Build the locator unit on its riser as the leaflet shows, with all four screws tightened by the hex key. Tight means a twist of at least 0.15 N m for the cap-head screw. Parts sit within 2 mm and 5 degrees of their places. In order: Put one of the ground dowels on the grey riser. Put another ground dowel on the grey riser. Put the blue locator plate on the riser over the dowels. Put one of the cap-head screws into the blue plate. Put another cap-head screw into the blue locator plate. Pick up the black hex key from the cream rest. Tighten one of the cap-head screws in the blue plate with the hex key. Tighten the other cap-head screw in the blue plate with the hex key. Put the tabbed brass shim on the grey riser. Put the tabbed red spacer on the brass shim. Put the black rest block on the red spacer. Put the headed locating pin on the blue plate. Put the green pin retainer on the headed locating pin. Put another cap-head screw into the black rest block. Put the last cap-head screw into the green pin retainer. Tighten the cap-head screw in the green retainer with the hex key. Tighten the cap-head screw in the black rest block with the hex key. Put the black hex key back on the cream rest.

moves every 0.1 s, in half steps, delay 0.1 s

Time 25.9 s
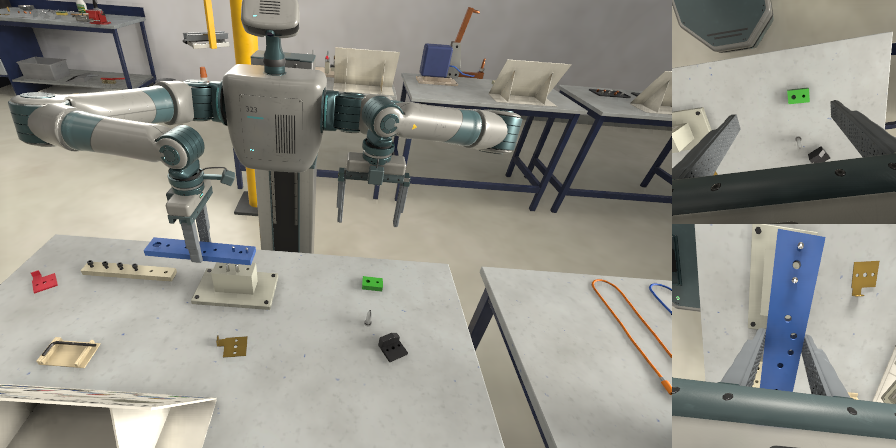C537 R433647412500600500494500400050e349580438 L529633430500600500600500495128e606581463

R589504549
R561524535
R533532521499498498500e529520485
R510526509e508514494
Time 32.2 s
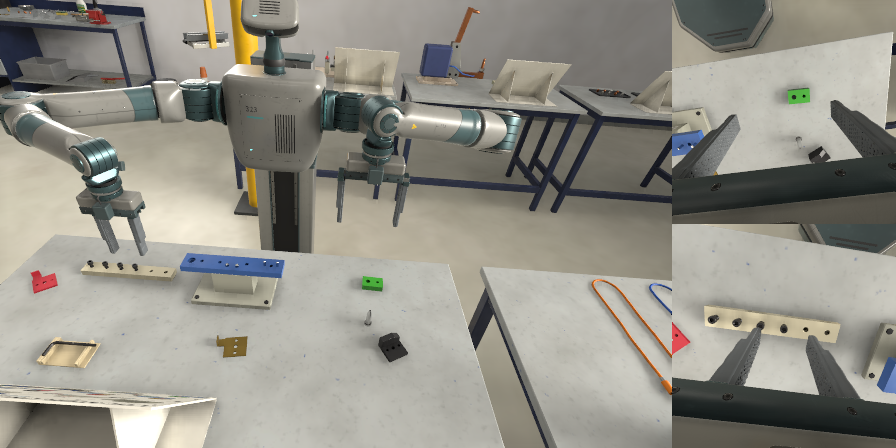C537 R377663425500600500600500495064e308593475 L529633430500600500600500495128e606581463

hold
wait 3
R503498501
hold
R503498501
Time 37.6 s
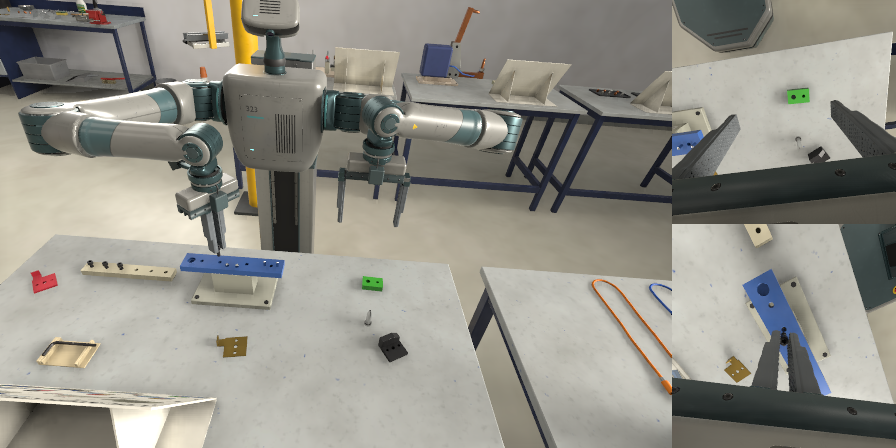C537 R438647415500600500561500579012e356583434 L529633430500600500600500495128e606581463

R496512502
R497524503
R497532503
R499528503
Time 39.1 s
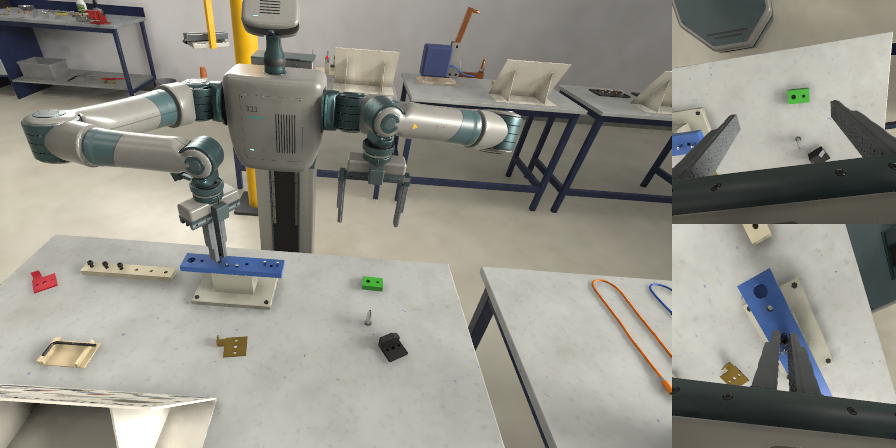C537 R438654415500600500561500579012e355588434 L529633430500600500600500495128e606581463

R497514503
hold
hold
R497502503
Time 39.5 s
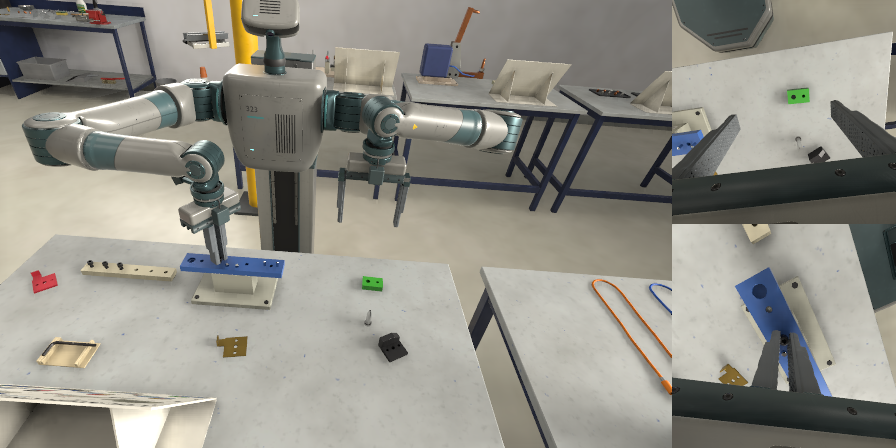C537 R438657415500600500561500579012e355589434 L529633430500600500600500495128e606581463

hold
hold
R497502503502546499500
R497502503502592499500
R497500503500630500500e500496500
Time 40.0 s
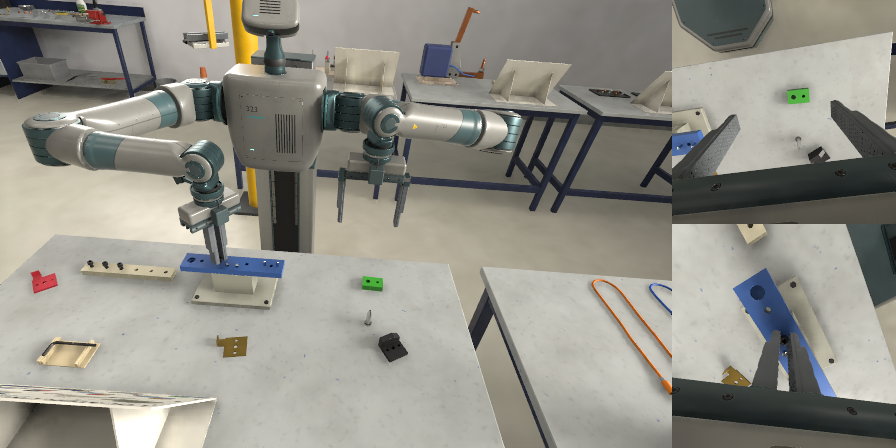C537 R438657415500600500569500572012e355589434 L530633430500600500600500495128e606581463

R497500503500642500500
R497500503500644500500
R496500502500644500500e500492500
R496500502500644500500
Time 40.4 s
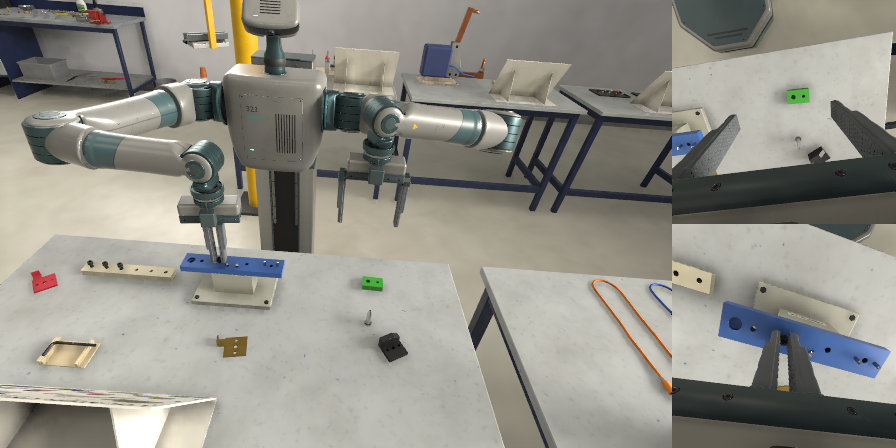C537 R438657415500600500600500500012e355588434 L530633430500600500600500495128e606581463

R496500502500644500500
R496500502500644500500e504488500
R496500502500644500500
R496500502500644500500
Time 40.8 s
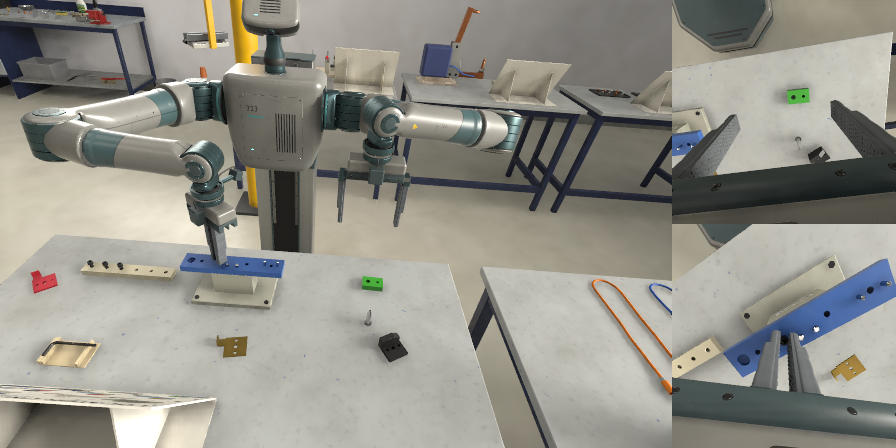C537 R438657415500600500568500426012e355587434 L530633430500600500600500495128e606581463

R496500502500644500500
R496500502500644500500
R496500502500644500500e504488500
R496500502500644500500
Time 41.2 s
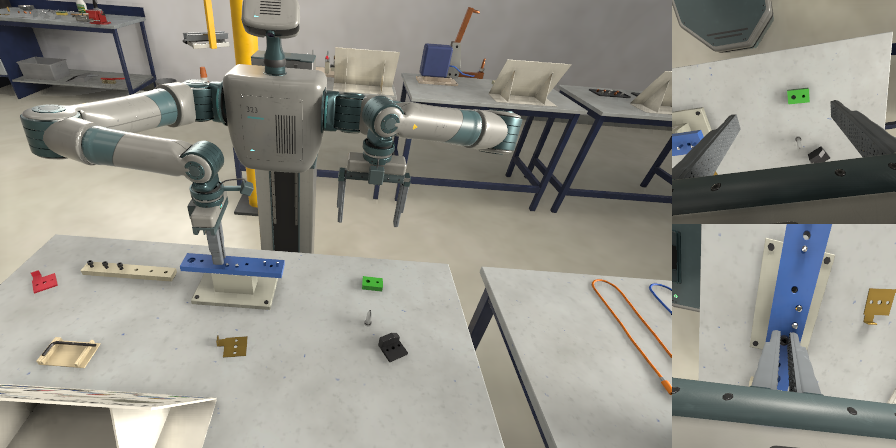C537 R438657415500600500492500400012e355585434 L530633430500600500600500495128e606581463

R496500502500644500500
R496500502500644500500
R496500502500644500500
R495500502500644500500e504486500
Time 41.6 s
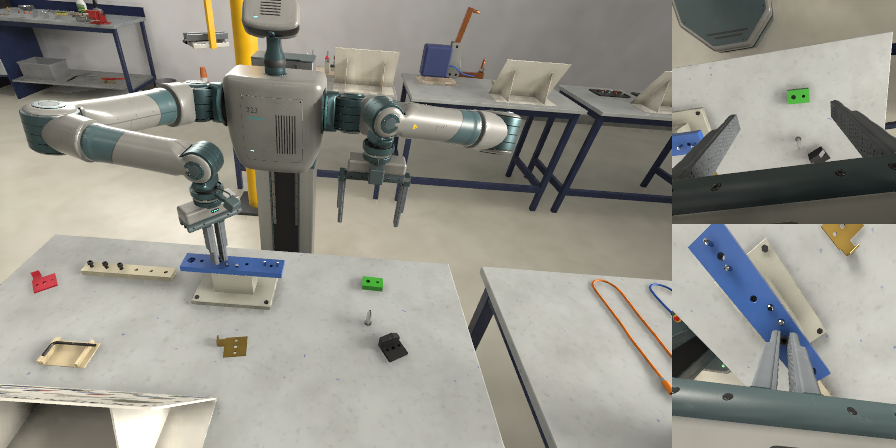C537 R438657415501600500421501439012e355583434 L530633430500600500600500495128e606582463

R495500502500644500500
R495500504501644502500
R497500503501644502500
R497500503501644502500
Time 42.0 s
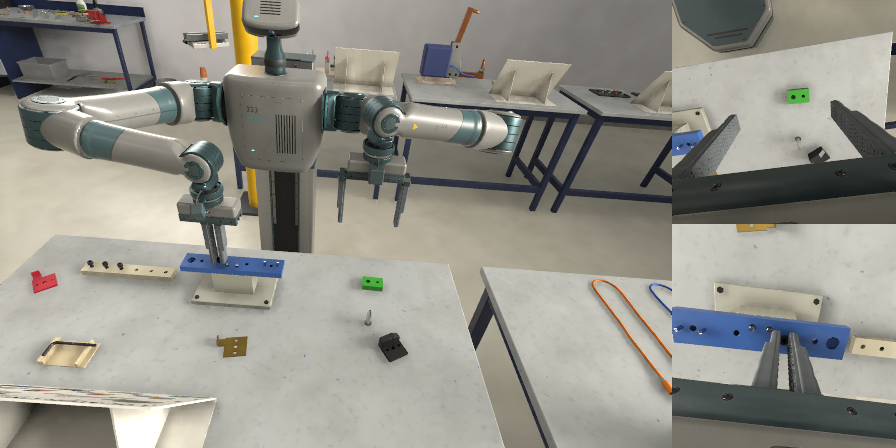C537 R438657415501600500402501518012e355581435 L530633430500600500600500495128e606581463

R497500503500644500500e504484500
R497500503500642500500
R497500503500636500500
R497500503501598502500
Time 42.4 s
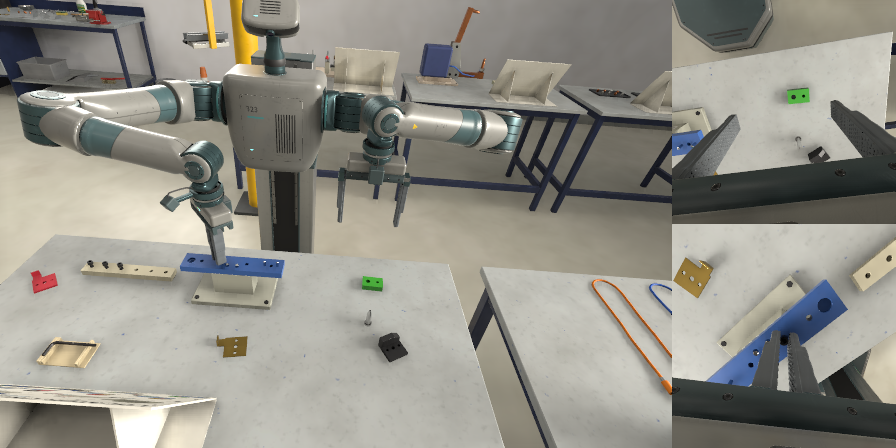C537 R438657415501600500446501584012e356578435 L530633430500600500600500495128e606581463

hold
hold
R497500503500504500500
hold
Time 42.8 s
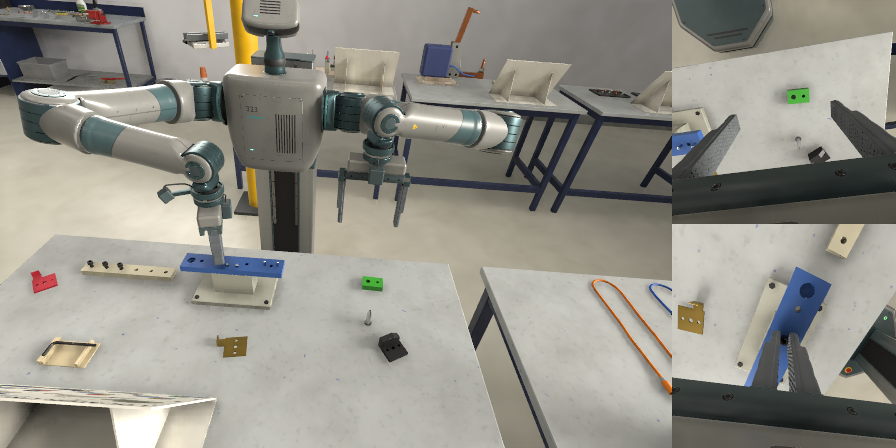C537 R438657415500600500477500597012e356577435 L530633430500600500600500495128e606581463

hold
hold
R497500503500498500514
R497500503500498500513
hold
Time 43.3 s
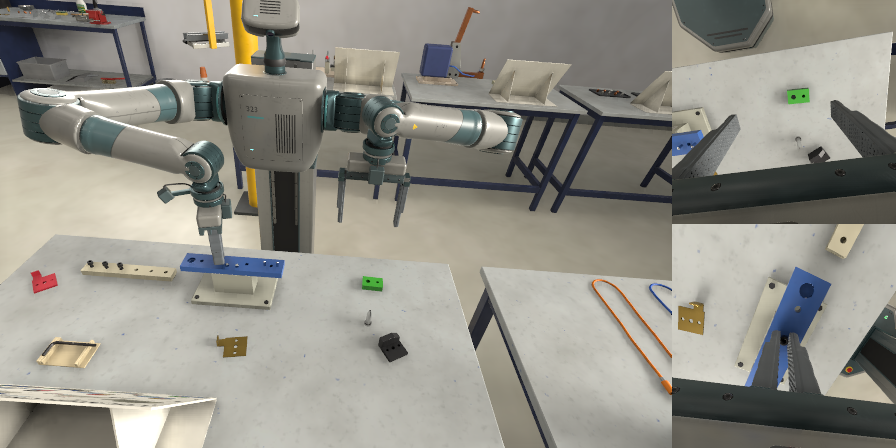C537 R438657415500600500477500597024e356577435 L530633430500600500600500495128e606581463

hold
R496486502500496500500
R495464502500490500500
R470448506500472500500
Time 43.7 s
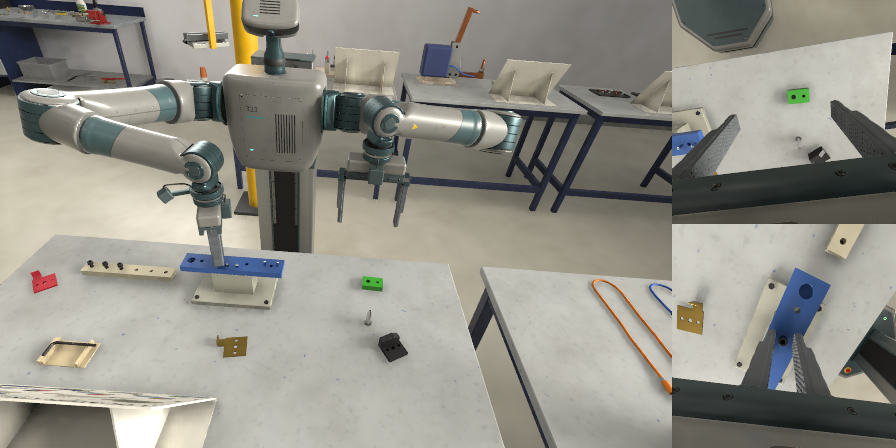C537 R438656415500600500476500597025e356577435 L529633430500600500600500495128e606581463

R433446512500444500500
R397464519500418500500
R379486522500398500500
R376504521500388500500e397526564
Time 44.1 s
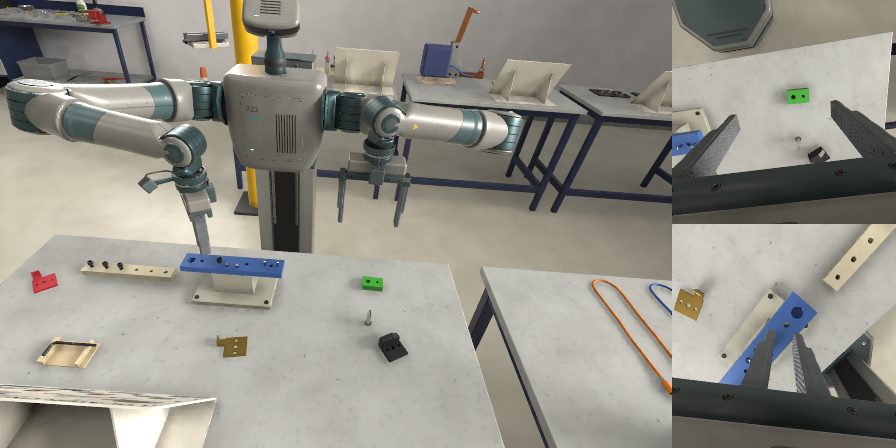C537 R427649417500600500446501584025e348574440 L530633430500600500600500495128e606581463

R382516521501384502500e402528567
R389518520501382502500e411530567
R391518521501382502500e417532569
R391518519500382500500e419532575
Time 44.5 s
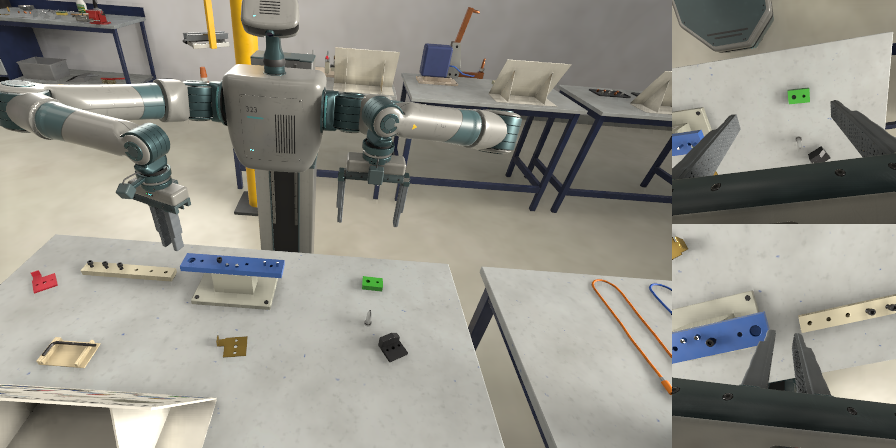C537 R408651420500600500405500532025e331578451 L529633430500600500600500495128e606581463

R391518519500382500500 L499498503
R387518521500384500500
R384520520501384502500
R382522521501390502500
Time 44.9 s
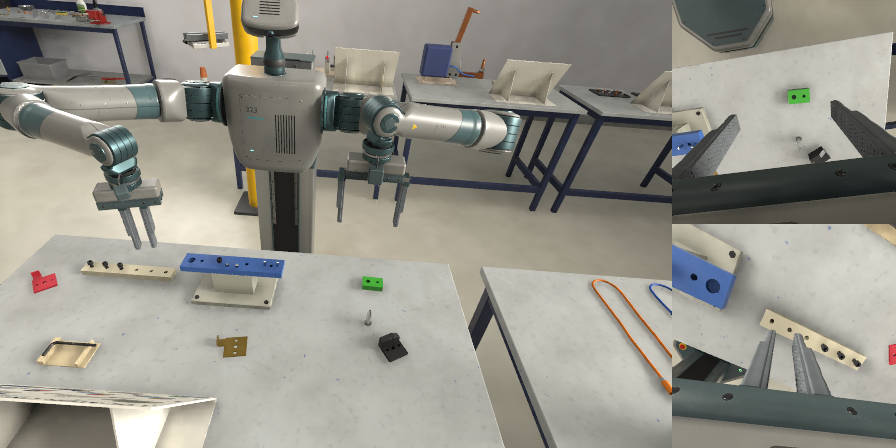C537 R389654422501600500406501466025e317584464 L529633430500600500600500495128e606581463

R384528520501400502500e442524587
R400532520500420500500
R428538514500444500500
R458534509500468500500
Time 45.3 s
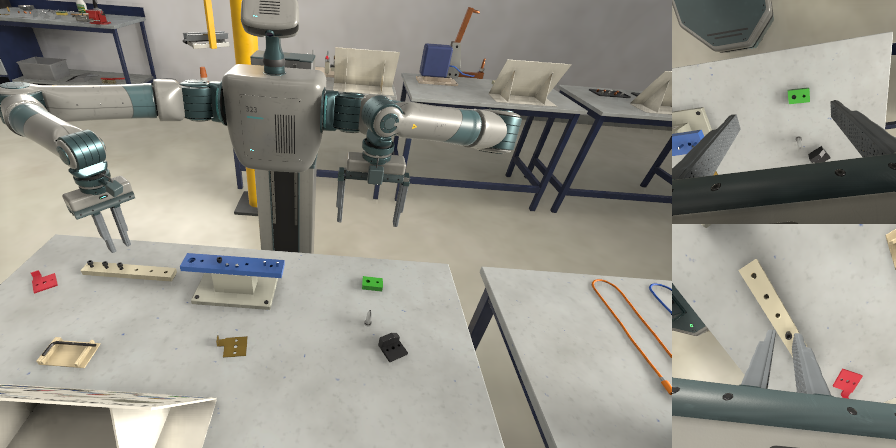C537 R371659425501600500438500422025e306588479 L529633430500600500600500495128e606581463

hold
R495508502498494501500
hold
hold
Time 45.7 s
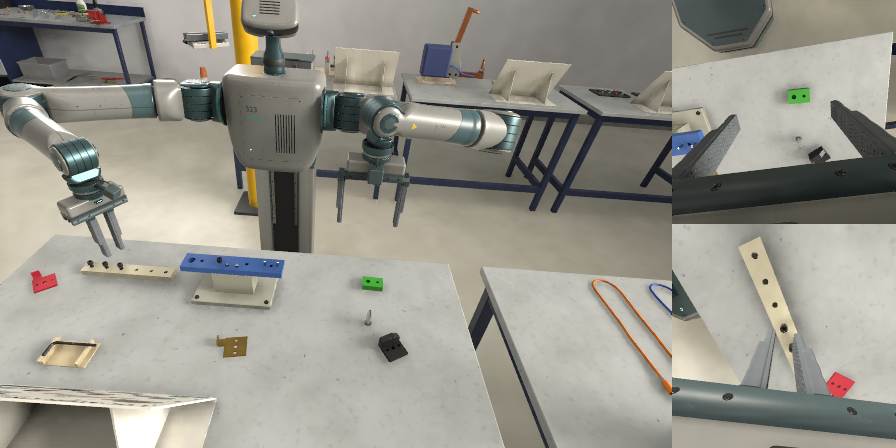C537 R367663426501600500446500416025e304591483 L529633430500600500600500495128e606581463

hold
hold
R500498500
R500508500
R501526502
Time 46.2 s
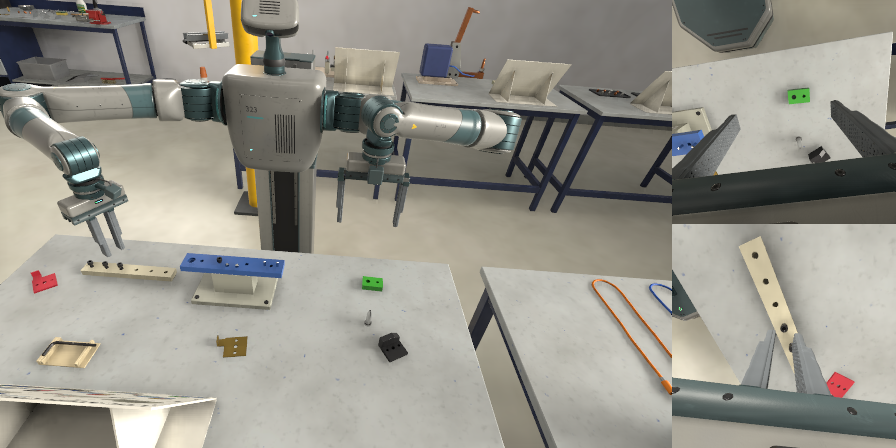C537 R367663426500600500446500416025e304591484 L529633430500600500600500495128e606581463

R501544502
R501554502
R501552502
R501544502
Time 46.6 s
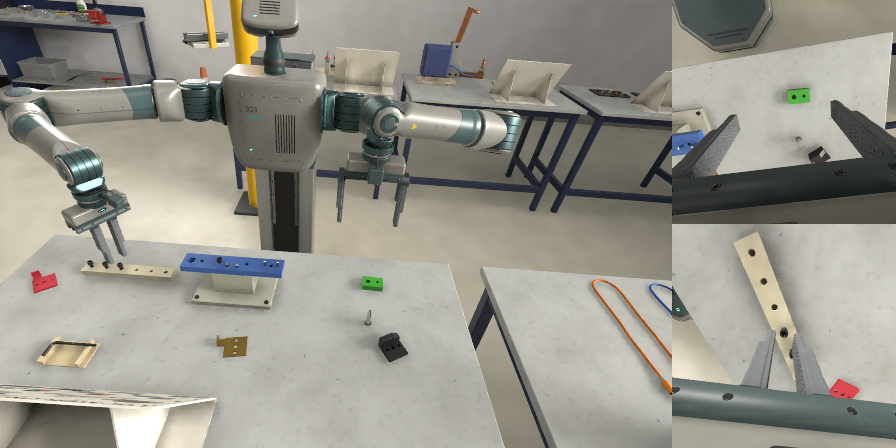C537 R367670426500600500446500416025e304593483 L529633430500600500600500495128e606581463

R500530504
R501516502
hold
hold
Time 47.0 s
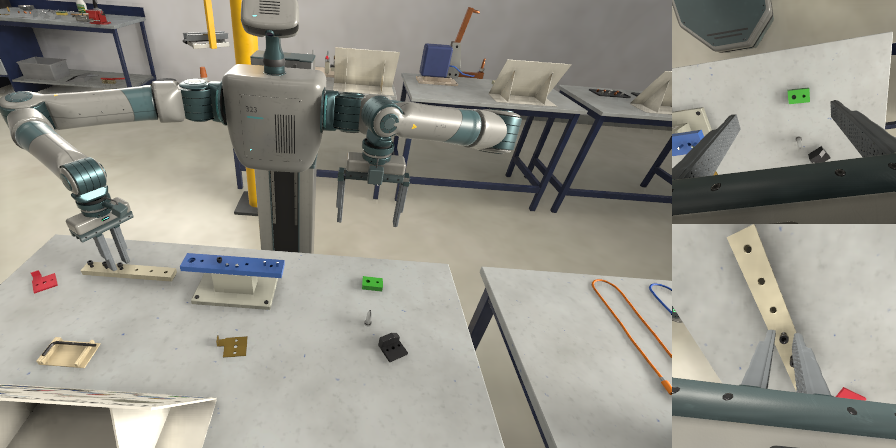C537 R367675426500600500446500416025e304596483 L529633430500600500600500495128e606581463

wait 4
R503498501
hold
hold
hold
R501498502501500502475
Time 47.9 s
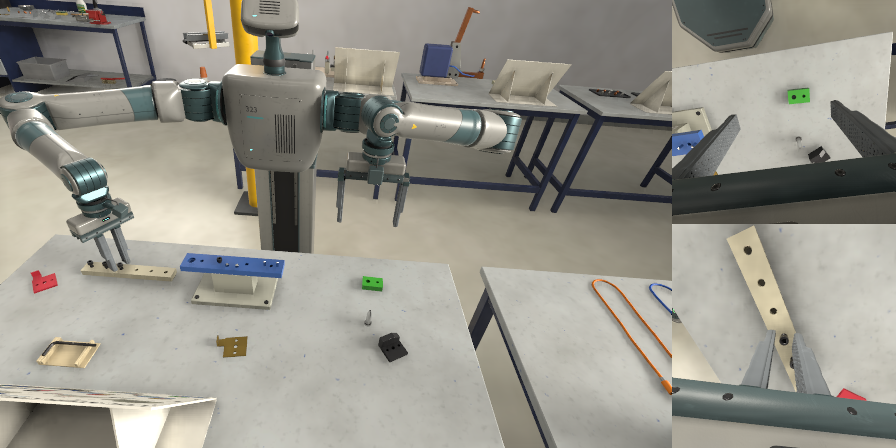C537 R367675426500600500446500416025e304596482 L529633430500600500600500495128e606581463

hold
hold
hold
R499496503
